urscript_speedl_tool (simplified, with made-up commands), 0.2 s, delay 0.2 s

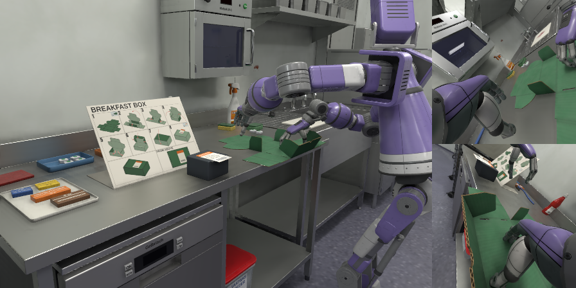R 375 428 1553, -1 100 0, -100 -1 -6, 80, tips 15 -1 124, 21 93 125, 4 96 125, -12 94 122. L 115 312 1455, -26 89 36, 0 37 -93, 56, tips 15 -12 124, 21 -84 126, 4 -82 125, -12 -82 122. Base. Camera 1344, 0 26 97, 100 -1 0

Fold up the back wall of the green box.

right: speedl(in_tool([0.000, 0.000, 0.000, 0.00, 0.00, 0.00]), a=5)
right: rq_move(51)
right: set_thumb([0.000, 0.000, 0.000])
right: set_index([0.000, 0.000, 0.000])
right: set_middle([0.000, 0.000, 0.000])
right: set_ring([0.000, 0.000, 0.000])
left: speedl(in_tool([0.049, -0.061, -0.011, -0.25, 0.42, 0.42]), a=5)
left: rq_move(117)
left: set_thumb([0.000, -0.011, 0.000])
left: set_index([0.000, 0.005, 0.000])
left: set_middle([0.000, 0.000, 0.000])
left: set_ring([0.000, 0.018, 0.000])
set_base([0.000, 0.000, 0.00])
